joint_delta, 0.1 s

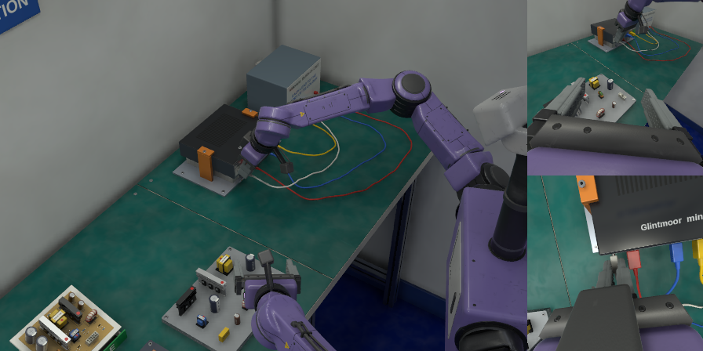R joints -58 133 -119 86 64 88 -147, 635 -312 925, 40 -17 -90, -38 -93 0, 11. L joints 144 57 43 116 1 -31 116, 506 80 1022, 32 -87 -38, -95 -30 -11, 94. Torso joints 597. Base. Camera 293 968 2084, 17 -73 -67, -98 -21 -2

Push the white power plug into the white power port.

R488507503477496480499489 L491495504493504499497500 B500500500
